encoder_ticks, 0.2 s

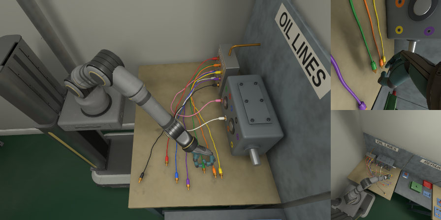R joints 31 43 3 100 25 -16 -76, 541 -305 34, 5 -65 -76, 100 8 0, 5, tips 15 27 89, 15 53 90, 5 37 62. Torso joints 570. Base. Camera 431 -516 810, -5 54 -84, 100 -1 -7
2406,2533,2084,3184,2329,1862,1184,5,15,27,89,15,53,90,5,37,62,570,0,0,2048

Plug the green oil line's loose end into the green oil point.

2392,2560,2079,3179,2338,1842,1188,5,15,25,90,15,55,91,5,37,63,570,0,0,2048
